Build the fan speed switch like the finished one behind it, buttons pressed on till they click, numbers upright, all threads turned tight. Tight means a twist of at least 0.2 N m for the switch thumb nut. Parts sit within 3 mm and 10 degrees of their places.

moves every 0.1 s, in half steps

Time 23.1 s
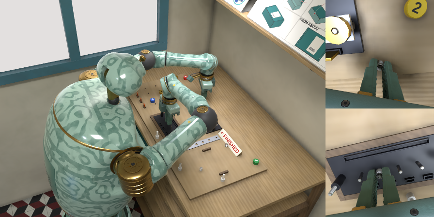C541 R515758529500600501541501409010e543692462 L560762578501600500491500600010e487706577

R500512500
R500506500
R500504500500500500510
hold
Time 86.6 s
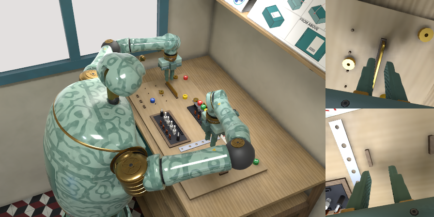C541 R557745488500600500542500409029e563682416 L516752604499600500591501542017e445704595

L500516497500498500500
L501534496501498498500
L500534497
L498524499
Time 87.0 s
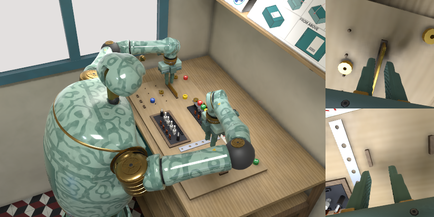C541 R557745488500600500542500409029e563682416 L516757603500600500590500543017e444706595

L498516499
L500510500
L500504500
hold
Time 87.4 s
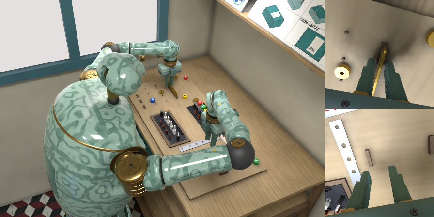C541 R557745488500600500542500409029e563682416 L516760603500600500590500543017e444707595

hold
L498498499500500500483
hold
hold
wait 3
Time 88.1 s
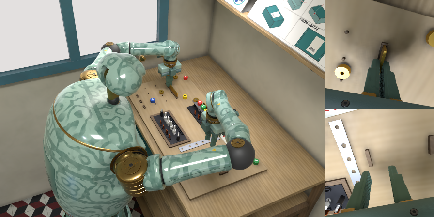C541 R557745488500600500542500409029e563682416 L516760603500600500590500543003e444707595

hold
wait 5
L500490497
L499472494
L501460477
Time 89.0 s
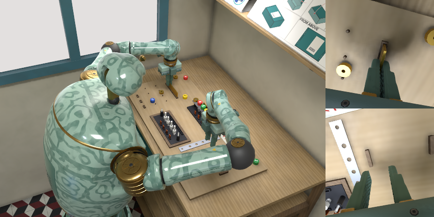C541 R557745488500600500542500409029e563682416 L516758603500600500591500542003e444707595

L503460446
L506466417
L508472400
L507480391
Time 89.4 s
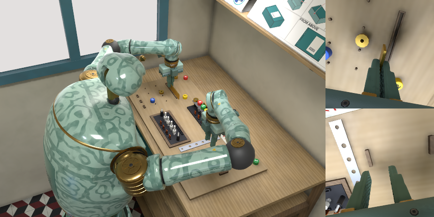C541 R557745488500600500542500409029e563682416 L517751590500600501590499543003e446704595

L507484389
L508488387
L508492387499502502500
L508494387
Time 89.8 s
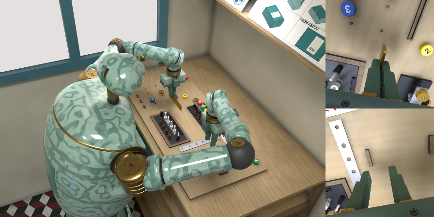C541 R557745488500600500542500409029e563682416 L519748562500600501591499542003e455702594

L508498387497500500500
L506506396
L505514413
L503522440
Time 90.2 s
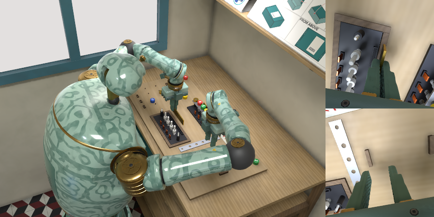C541 R557745488500600500542500409029e563682416 L521750540500600501591500542003e468701589

L500528472
L499522494
L500510500
L498500499
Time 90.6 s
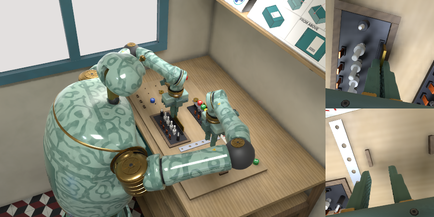C541 R557745488500600500542500409029e563682416 L521755537500600500591500542003e470704588

L498498499500502500500
hold
hold
R494506511 L497502497493500502500
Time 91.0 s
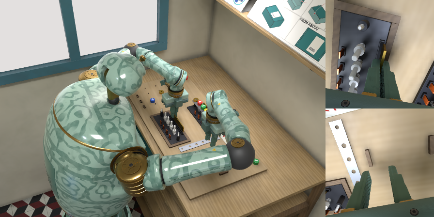C541 R557745488500600500542500409029e563682416 L521755537500600500591500541003e470704588

R487514523500500500509 L495508493486500507500
R481522536 L497508497486500507500
R477526546 L500506500489500507500
R476528548 L498504499
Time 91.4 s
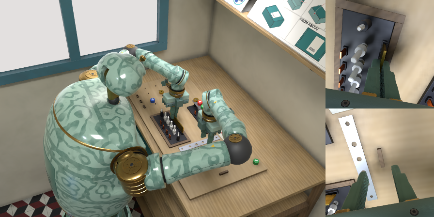C541 R553750495500600500542500409038e562685424 L521757536495599491591509541003e469706588

R478526542 L498502499
R482518532 L500500500
R486512520500500500500 L502500501
R494506511 L503498503
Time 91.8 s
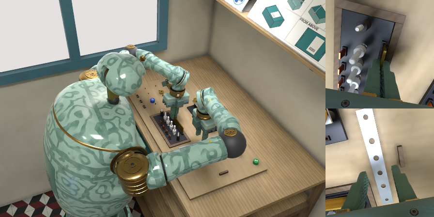C541 R549754503500600500542500409038e561688432 L521757536494599490591509541003e469707588

L502498504
L499498504
L498500506
L497500503505502494500
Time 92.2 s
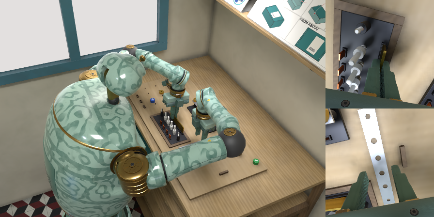C541 R549755503500600500542500409038e560688432 L521757537494599490591510541003e468707589

L497502500510502490500
L496504499512500492500
L497504497509500495500
L498502499507500495500
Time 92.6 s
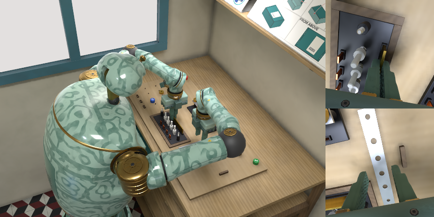C541 R549755503500600500542500409038e560688432 L520758537500600498591501541003e469707588

L498502499505500497500
hold
hold
R498518499501500498500 L498502499500500500510
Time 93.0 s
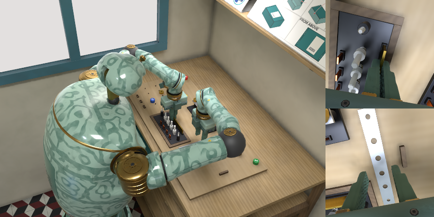C541 R549755503500600500542500409038e561688432 L520758537501600500591499541003e469706588

R498534499501502496500 L498502499500500500509
R498534499
R498526499 L500496500
R498518499 L498480499
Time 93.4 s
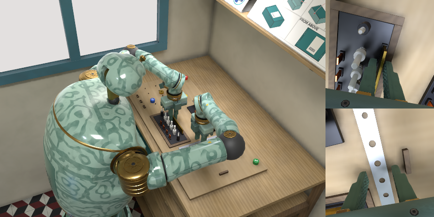C541 R549762503502600500541499409038e561692433 L520759537501600500591499541012e469706588

R500510500 L498460499
R500504500 L500440500
R498500499500500500461 L498428509499504502525
R498500499 L488444542499510502500
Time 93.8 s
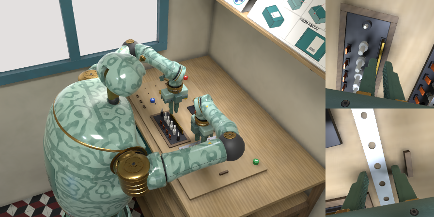C541 R549763503502600500541500409030e561693433 L520747537501600500592499540014e469698589

L479470579500516500500
L474490598500518500500
L474504603500516500500
L475512602500516500500
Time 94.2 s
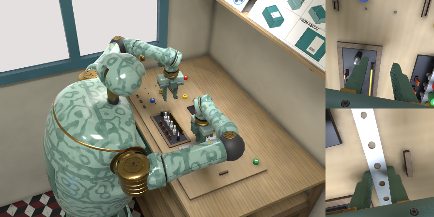C541 R549763503502600500541500409025e561693433 L515743557501600499596499528037e453699594

R500498500 L474514600502516501500
R500484500 L474518598503514500500
R500464500e501488496 L476524595501514498500
R497444500500502500500e499476494 L478526583500514500500
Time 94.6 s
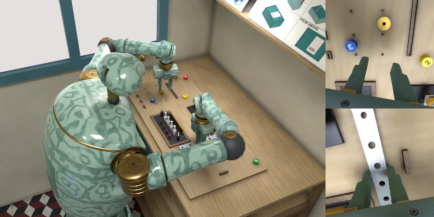C541 R549759503502600500541500409025e561691432 L510748579501600499599500517037e440702596

R496434502500510500500 L481528567502512501500
R477438515500540500500 L489526545503510500500
R456454528500570500500 L494522523501508498500
R440466541500580500500 L497512510
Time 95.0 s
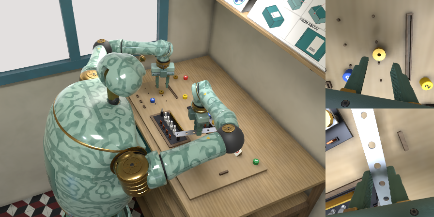C541 R544747507502600500512500401025e559685436 L507754590500600499600500509037e435705596

R432472548502584501500
R428478549502584501500
R426484548502586501500
R428490549501586498500
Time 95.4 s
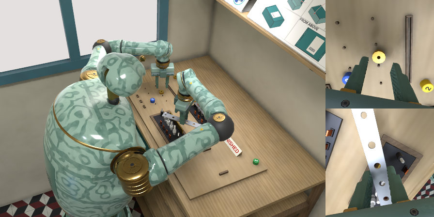C541 R529742517500600500450500413025e552685449 L507754590500600499600500509037e435705596

R433496546501584498500e463520557
R448506535502574501500
R465514523502562501500
R483522512500536500500
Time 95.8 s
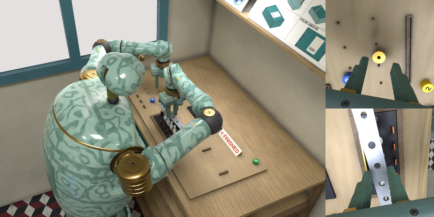C541 R517743525500600500411500454025e546690459 L507754590500600500600500509037e435704596

R493524502
R498514499
hold
hold
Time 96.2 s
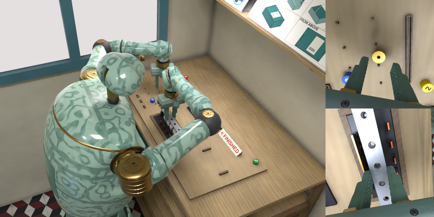C541 R516747526500600500409500458025e545692459 L507754590500600499600500509037e435704596

hold
R500502497500500497500 L497518497502500501500
R499508494 L495536496
R498512496 L497538497
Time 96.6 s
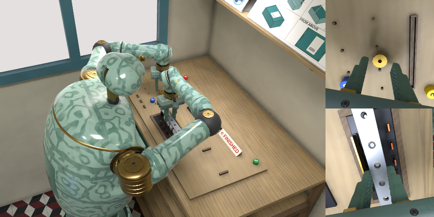C541 R516748525501600499409501458025e546692459 L506759590500600500600500509037e435706596

R498512499 L498528499
R500514500 L500516500
R500514500 L498510499
R498508499 L498504499
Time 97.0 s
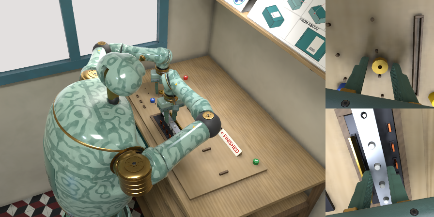C541 R516751525501600499409501458025e546694459 L506763590500600500600500509037e435707595

hold
L500500500
L500500500500500500463
hold
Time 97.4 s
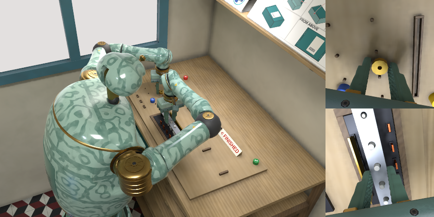C541 R516752525501600499409501458025e546695459 L507763590500600500600500509023e435707595

L498498499
hold
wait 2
R500508500
R500516500
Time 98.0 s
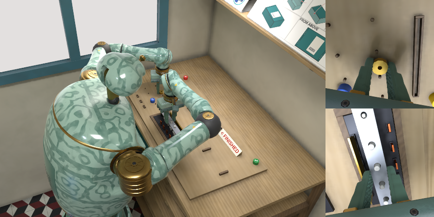C541 R516752525501600499409501458025e546695459 L506763590500600500600500509022e434707595

R498514499
R500508497
R501504498
R500504500498500499510
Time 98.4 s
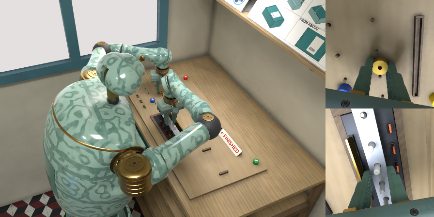C541 R516754525501600500409501458025e546697459 L506763590500600500600500509022e434707595

hold
hold
hold
hold
hold
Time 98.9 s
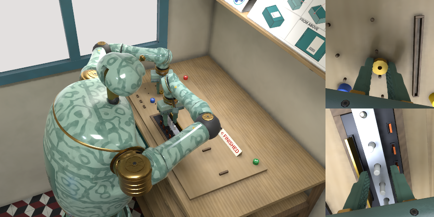C541 R517755525502600499409501458035e545697460 L506763590500600500600500509022e434707595

R498496499 L498496499
R498482499 L500480497500502500500
R503468497 L502464491500506500500
R518462484 L507460467500518500500
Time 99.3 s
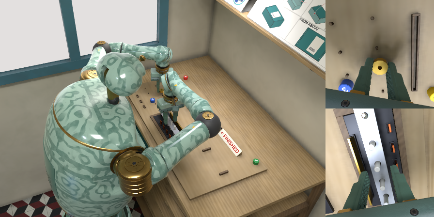C541 R517751525502600499409501458035e546694459 L507759589500600500600500506022e435706595

R537462471 L514462436500528500500
R557472456502502501500 L519466414500530500500
R570484447 L521470403500530500500
R573490443e542496431 L522472399499530502500
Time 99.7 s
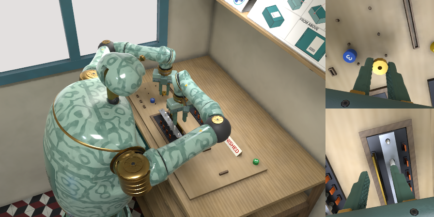C541 R529745516501600500409501459035e553690448 L510752572500600501599500484022e443705595

R573494443e536502434 L522474399499528502500
R574498445499500502500 L522478399499528502500
R573498443 L522480399498528499500
R574498442 L521482396498528499500
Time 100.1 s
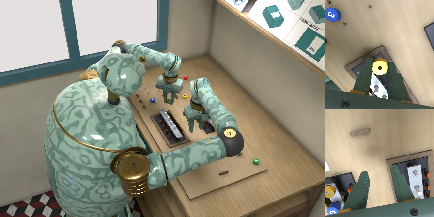C541 R545745504500600500409500459035e561690433 L516747550500600501593500463022e459704593

R572500445 L520482397499528502500
R565502450 L523484397499528502500
R554502459500500500500 L523488397498528499500
R537500471 L522490399498530499500
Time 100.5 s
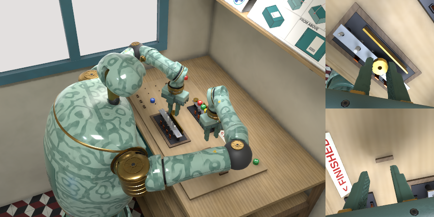C541 R560745493500600500409500459035e564689420 L521744527499600501583501444022e479701584

R524500481 L520494400498532499500
R512500489 L517502410498532499500
R503498497 L515510429497530500500e551522448
L508520460497518500500
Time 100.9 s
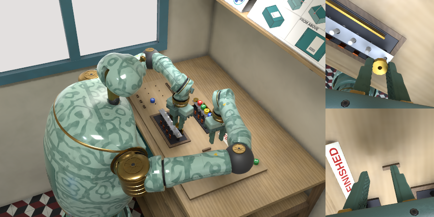C541 R563745490500600500409500459035e564689418 L525744507499600501567501425022e494702571

L502526488498508499500
L498518499
hold
hold
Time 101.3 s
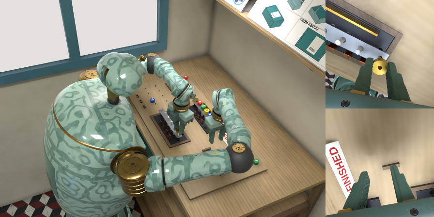C541 R563745491500600500409500459035e564689418 L525748505499600500564500423022e495706570

hold
L500502503501500498500
L500508503
L499512502503500500500
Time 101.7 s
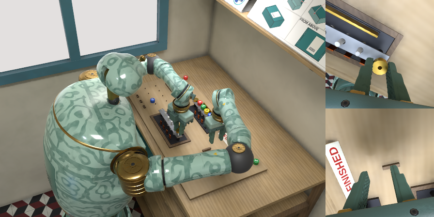C541 R563745491500600500409500459035e564689418 L525750506500600501564501423022e494706570

L499512502
L500512500
L498510499
L498508499
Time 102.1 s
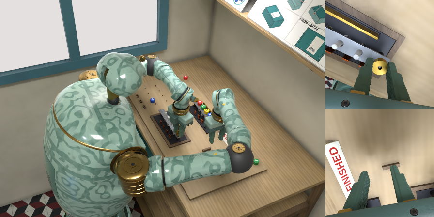C541 R563745491500600500409500459035e564689418 L525752506500600502564501423022e494708569

hold
L499502502
hold
hold
